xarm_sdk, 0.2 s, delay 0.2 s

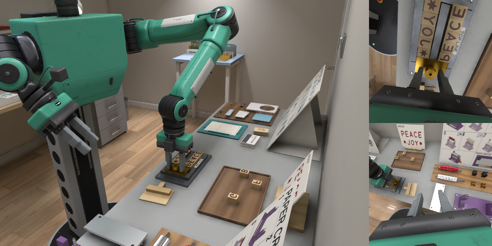R 487 -253 265, 52 38 -77, 58 -81 0, 38. L 478 45 45, 0 -1 -100, 97 25 0, 36. Base. Camera 1024 -542 562, -59 69 -41, 77 64 -3
right.set_servo_cartesian([486.9, -253.4, 264.6, -179.7, -40.1, 35.4])
right.set_gripper_position(292)
left.set_servo_cartesian([477.9, 45.4, 45.0, -179.9, 0.6, 104.2])
left.set_gripper_position(280)
base.move(0.0, 0.0, 0.0)

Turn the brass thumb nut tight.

right.set_servo_cartesian([487.0, -253.6, 264.5, -179.6, -40.1, 35.4])
left.set_servo_cartesian([476.3, 46.0, 44.9, -180.0, 0.2, 133.1])
base.move(0.1, -0.1, 0.0)
